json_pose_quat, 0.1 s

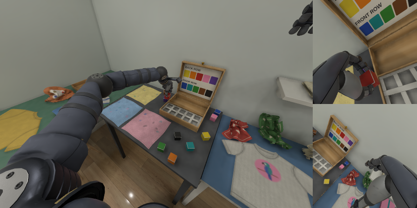R 489 -140 1350, 0 0 -100, 100 0 0, 96, tips 15 -12 123, 21 106 124, 4 106 125, -13 107 122, -28 104 102. L 738 228 938, 0 0 -100, -100 3 0, 31, tips 16 -23 124, 24 -69 125, 7 -69 125, -10 -43 56, -22 -42 51. Base. Head 25 40. Camera 127 36 1373, 69 32 -64, 42 -91 0
{"right": {"position": [0.489, -0.140, 1.350], "rotation": [0.000, -0.707, -0.707, 0.000], "gripper": 0.096, "thumb": [0.015, -0.012, 0.123], "index": [0.021, 0.106, 0.124], "middle": [0.004, 0.106, 0.125], "ring": [-0.013, 0.107, 0.122], "little": [-0.028, 0.104, 0.102]}, "left": {"position": [0.738, 0.228, 0.938], "rotation": [0.002, -0.698, 0.716, 0.000], "gripper": 0.031, "thumb": [0.016, -0.023, 0.124], "index": [0.024, -0.069, 0.125], "middle": [0.007, -0.069, 0.125], "ring": [-0.010, -0.043, 0.056], "little": [-0.022, -0.042, 0.051]}, "base": [0.000, 0.000, 0.000], "head": [0.437, 0.698]}

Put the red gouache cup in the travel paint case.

{"left": {"position": [0.729, 0.184, 0.938], "rotation": [-0.002, -0.679, 0.734, 0.002], "gripper": 0.017, "thumb": [0.017, -0.037, 0.121], "index": [0.023, -0.061, 0.123], "middle": [0.006, -0.063, 0.123], "ring": [-0.010, -0.042, 0.056]}}
